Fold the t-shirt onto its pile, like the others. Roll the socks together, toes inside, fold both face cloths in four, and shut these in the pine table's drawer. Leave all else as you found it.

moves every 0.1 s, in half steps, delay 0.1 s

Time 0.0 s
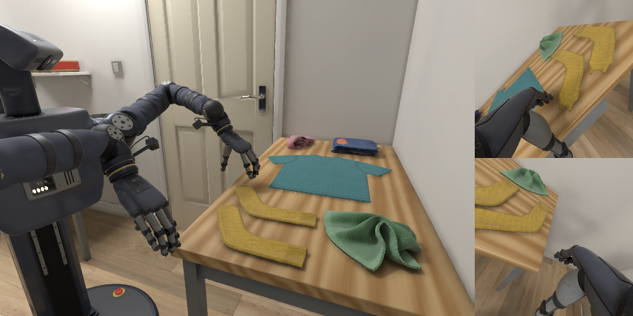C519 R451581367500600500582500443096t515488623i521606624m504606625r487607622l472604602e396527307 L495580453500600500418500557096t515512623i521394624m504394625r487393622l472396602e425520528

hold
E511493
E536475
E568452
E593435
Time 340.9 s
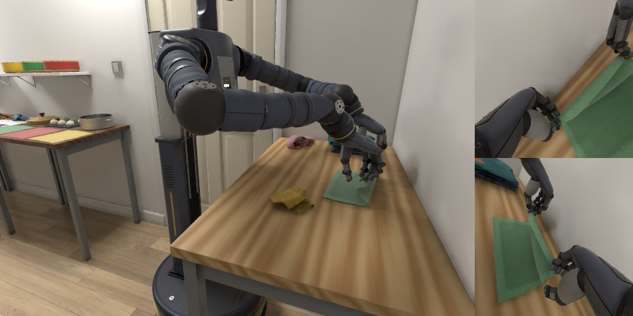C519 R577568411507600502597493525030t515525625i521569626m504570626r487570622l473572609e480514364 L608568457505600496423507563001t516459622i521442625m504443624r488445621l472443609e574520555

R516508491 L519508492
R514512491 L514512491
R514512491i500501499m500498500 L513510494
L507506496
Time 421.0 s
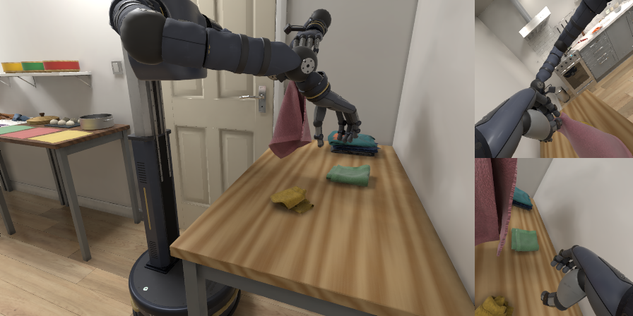C519 R557542412508600504592491539052t515513624i521581625m504581625r487581621l472583609e456483379 L543498458483594470546534582000t518459623i521442625m504446624r488448621l473446609e539499554

hold
hold
hold
hold
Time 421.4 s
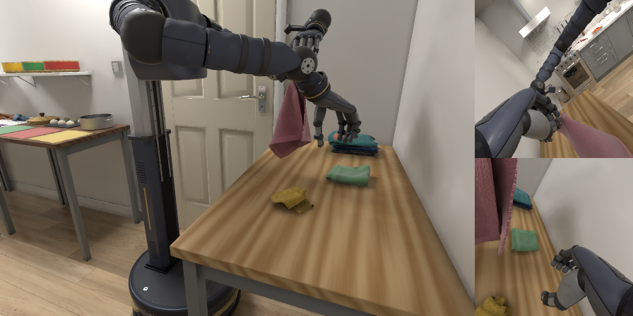C519 R557542412508600504592491539052t515513624i521581625m504581625r487581621l472583609e456483379 L543498458483594470546534582000t518459623i521442625m504446624r488448621l473446609e539499554

hold
hold
hold
hold
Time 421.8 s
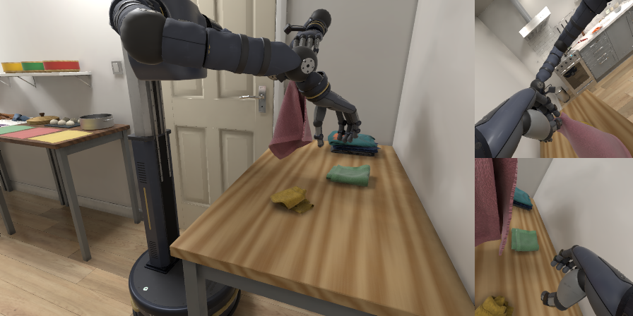C519 R557542412508600504592491539052t515513624i521581625m504581625r487581621l472583609e456483379 L543498458483594470546534582000t518459623i521442625m504446624r488448621l473446609e539499554

hold
hold
hold
hold
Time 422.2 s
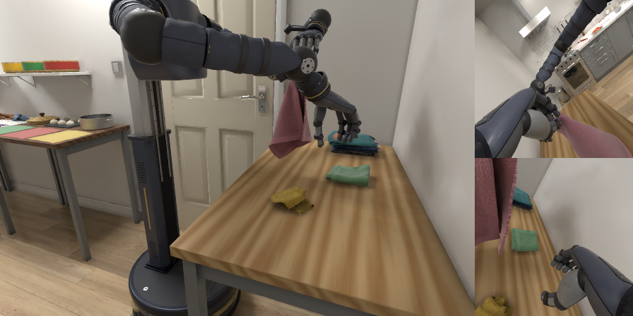C519 R557542412508600504592491539052t515513624i521581625m504581625r487581621l472583609e456483379 L543498458483594470546534582000t518459623i521442625m504446624r488448621l473446609e539499554

hold
hold
hold
hold
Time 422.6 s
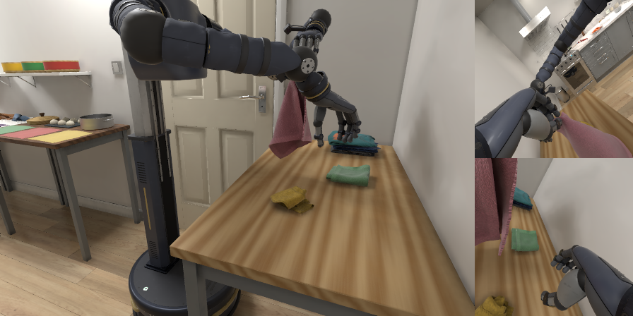C519 R557542412508600504592491539052t515513624i521581625m504581625r487581621l472583609e456483379 L543498458483594470546534582000t518459623i521442625m504446624r488448621l473446609e539499554

hold
R493500506512508499500t500501500i500499500m500499500r500499500l500499500
R488500511524516498500r500498500
R485500512528518497500t500505500i500497500m500498500
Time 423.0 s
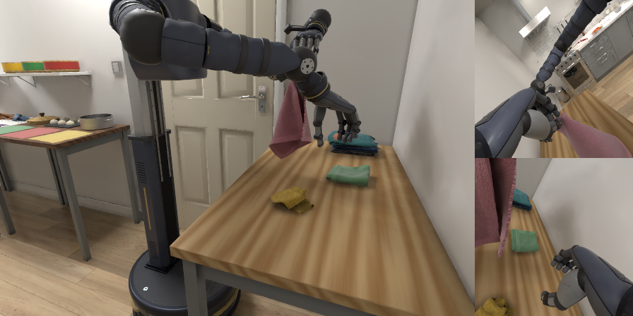C519 R557542413509599507593489536052t515513624i521581625m504581625r487581621l472583609e455484379 L543498458483594470546534582000t518459623i521442625m504446624r488448621l473446609e539499554

R483500513530518497500t500502500i500498500m500498500r500498500l500499500
R483502513530520497500t500504500i500497500
R485502514530520497500t499500500i499500500l500498500
R485502514530518497500i500499500m500499500r500499500
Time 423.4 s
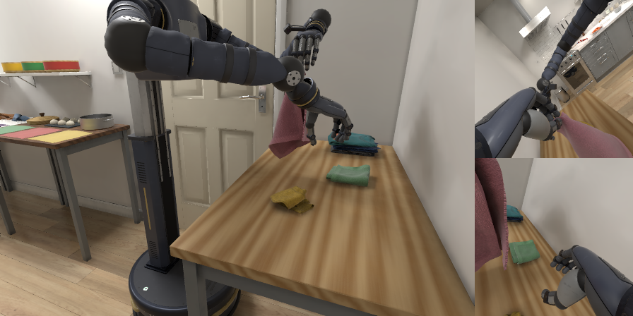C519 R553542416514595527596481519047t516516624i521578625m504578625r487579621l472581609e448487377 L543498458483594470546534582000t518459623i521442625m504446624r488448621l473446609e539499554

R485502514530518497500t499500500r500498500l500498500
R485502514528518497500i500499500m500499500
R483502515528518497500l500499500e474506496
R483502515530518497500t501505500i500497500m500498500e475508498
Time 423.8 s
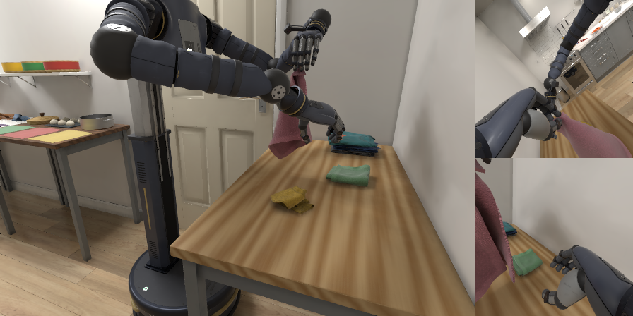C519 R550542420521587545597476501046t515517624i521577625m504578625r487577621l472579609e442490377 L543498458483594470546534582000t518459623i521442625m504446624r488448621l473446609e539499554

R483502515530518497500t500502500i500498500m500498500r500499500l500499500e475510500
R483504515528518497500t501504500i500497500
R483504515528518497500t500499500i500499500m500498500r500498500l500498500
R484504517530518497500m500499500
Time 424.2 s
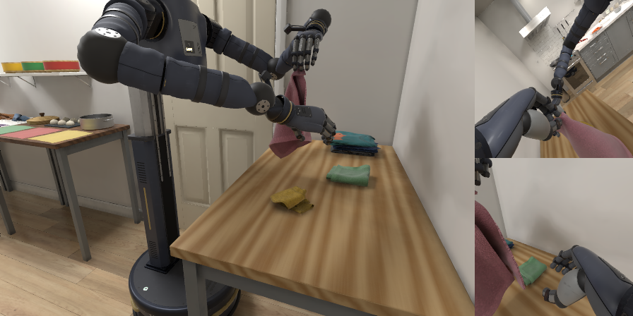C519 R547542423531574560595476481041t515520624i521575625m504576625r487577621l472579609e436492376 L543498458483594470546534582000t518459623i521442625m504446624r488448621l473446609e539499554

R484502518530518497500t500501500i500499500r500498500l500498500
R484502518528518497500t500501500m500499500
R482504517530518497500t500501500l500498500
R482504517530518497500t500505500i500497500m500498500r500499500l500499500
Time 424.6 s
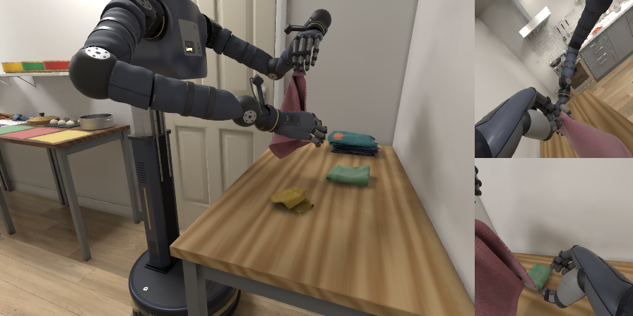C519 R544543427541559570591479464039t515520624i521573625m504574625r487575621l472577609e428501380 L543498458483594470546534582000t518459623i521442625m504446624r488448621l473446609e539499554

R484502517530518497500t500501500i500499500m500499500r500499500l500499500
R484504517529518499500t500505499i500497500m500499500
R485504516526518497500t500499500i500501500r500499500
R490504509518512498500
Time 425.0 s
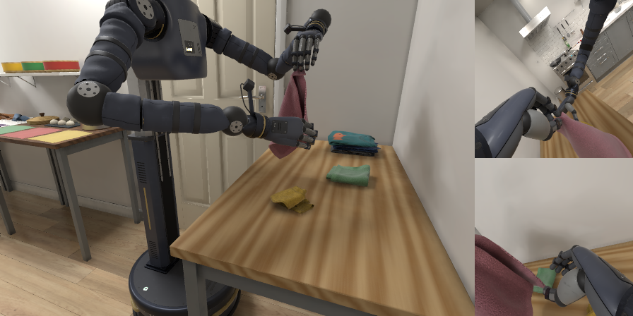C519 R540542431552541575584488448035t515523624i521571625m504573625r487574621l473576609e418516391 L543498458483594470546534582000t518459623i521442625m504446624r488448621l473446609e539499554

hold
hold
hold
hold
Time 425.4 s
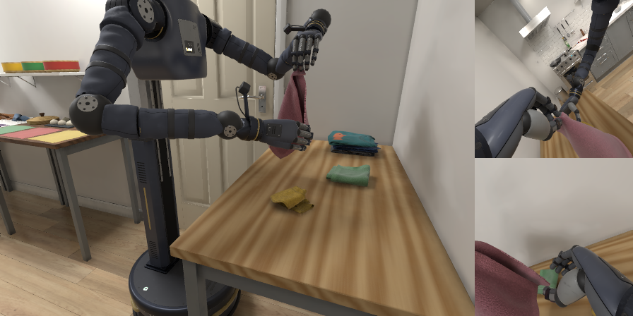C519 R539543432557535575581491442036t515522624i521572625m504573625r487573621l473575609e414521396 L543498458483594470546534582000t518459623i521442625m504446624r488448621l473446609e539499554

R506504509
R513506517
R516508521
R515510519
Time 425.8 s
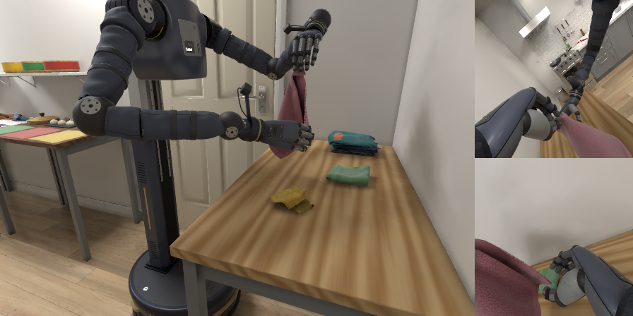C519 R541543434556535575581491443036t515522624i521572625m504573625r487573621l473575609e416523398 L543498458483594470546534582000t518459623i521442625m504446624r488448621l473446609e539499554

R515510517
R515508517
R515508519
R515508519
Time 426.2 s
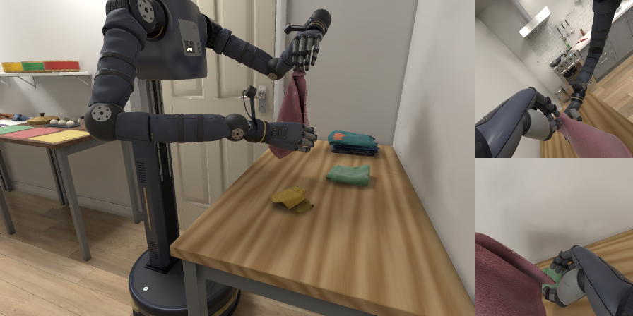C519 R544546438556535575582491443036t515522624i521572625m504573625r487573621l473575609e419527402 L543498458483594470546534582000t518459623i521442625m504446624r488448621l473446609e539499554

R515508519
R515508517
R509506510
hold
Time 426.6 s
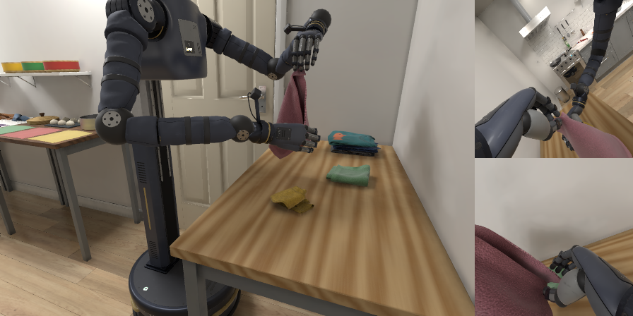C519 R548547442556535575581491443036t515522624i521572625m504573625r487573621l473575609e422530407 L543498458483594470546534582000t518459623i521442625m504446624r488448621l473446609e539499554

hold
hold
hold
hold
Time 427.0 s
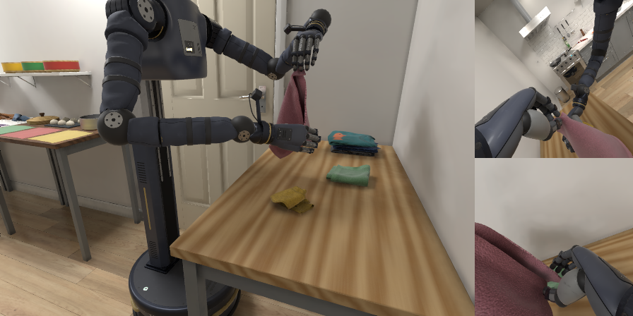C519 R548548442556535575581491443036t515522624i521572625m504573625r487573621l473575609e422530407 L543498458483594470546534582000t518459623i521442625m504446624r488448621l473446609e539499554

hold
hold
hold
hold
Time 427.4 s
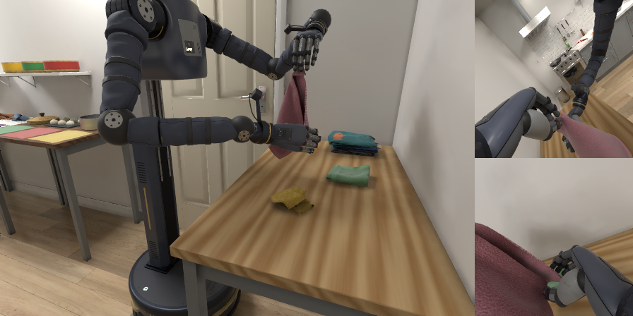C519 R548548442556535575581491443036t515522624i521572625m504573625r487573621l473575609e422530407 L543498458483594470546534582000t518459623i521442625m504446624r488448621l473446609e539499554

hold
Rt500501500i500499500r500495500l500494500
Rt500506499i500497500m500499500r500497500l500497500
Rt500501500i500499500m500499500r500498500
Rt500506499i500497500m500498500r500497500l500497500
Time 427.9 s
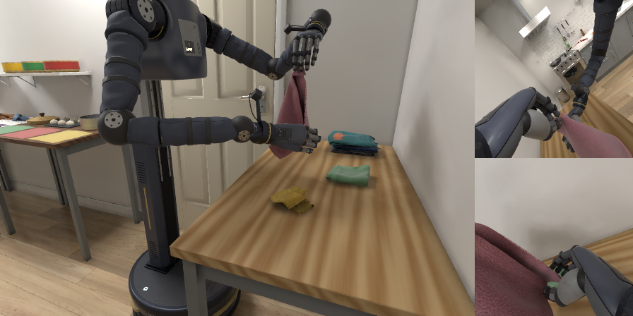C519 R548548442556535575581491443032t515525624i521571625m504572625r487570621l473572609e422530407 L543498458483594470546534582000t518459623i521442625m504446624r488448621l473446609e539499554

Rt500501500i500497500m500495500r500498500l500498500
Rt500503500m500499500r500496500l500496500
Rt500499501m500499500r501500500l500499500
Rt500502500i500498500m500499500r500496500l500496500
Rt499500500r500499500l500499500
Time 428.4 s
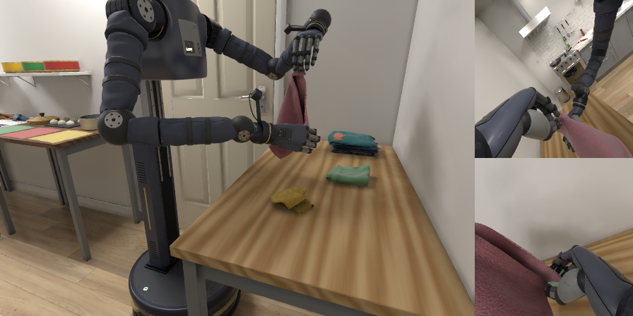C519 R548548442556535575581491443027t515527624i521568625m504570625r488567621l473569609e422530407 L543498458483594470546534582000t518459623i521442625m504446624r488448621l473446609e539499554

Rt500502500m500499500r500496500l500497500
Rt500507498i500496499m500499499l500497500
Rt500499500i500499500m500499500r500499500l500499500
Rt500504499i500497499m500498500r500498500l500498500
Rt501507499i500496499m500497500
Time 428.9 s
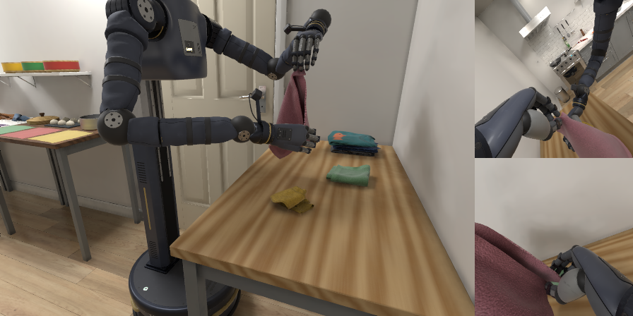C519 R548548442556535575581491443020t515531623i521564625m504568625r488563621l473565609e422530407 L543498458483594470546534582000t518459623i521442625m504446624r488448621l473446609e539499554

Rt500499501i500500501m500499500r500502500l500502500
Rt500499500i500501500
Rt499497501i500501501m500499500r500501500l499500500
Rt500501500i500499500m500500501r500496500l500495500
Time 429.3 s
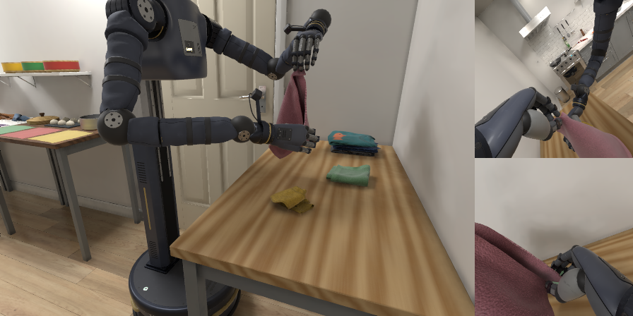C519 R548548442556535575581491443018t515532624i521563625m504566625r488564621l473566609e422530407 L543498458483594470546534582000t518459623i521442625m504446624r488448621l473446609e539499554

Rt501506499i500496500m500498500r500495500l500495500
Rt500500501i500499500m500499500r500499500l501500500
Rt500501501i500497500m500495500r500499500l500499500
Rt500499500i500499500m500499500r500497500l500497500
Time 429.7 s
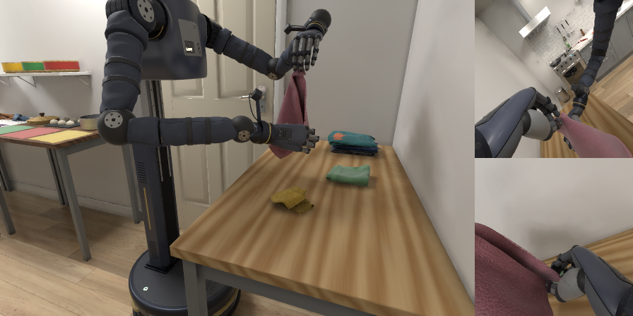C519 R548548442556535575581491443013t516535623i521561625m504564625r488560622l473562609e422530407 L543498458483594470546534582000t518459623i521442625m504446624r488448621l473446609e539499554

Rt500506498i500496499m500498499r500495500l500495500
Rt500501500i500499500m500499500r500498500l500498500
Rt500504499i500498499r500498500l500498500
Rt500500501i500498500m500496500r500501500l499500500
